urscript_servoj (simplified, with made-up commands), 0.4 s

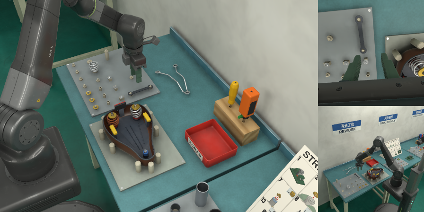R joints -33 47 87 0 46 33, 520 224 123, 0 0 -100, 0 -100 0, 40. Torso joints 528. Base. Camera 145 -737 1002, 31 63 -72, 89 -45 -1
servoj([-0.5800, 0.8165, 1.5139, 0.0008, 0.8103, 0.5828])
rq_move(162)
set_torso([0.528])
set_base([0.000, 0.000, 0.0000])

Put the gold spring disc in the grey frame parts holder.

servoj([-0.5530, 0.6515, 1.7938, 0.0010, 0.6962, 0.5476])
rq_move(158)
set_base([0.000, 0.000, 0.0001])
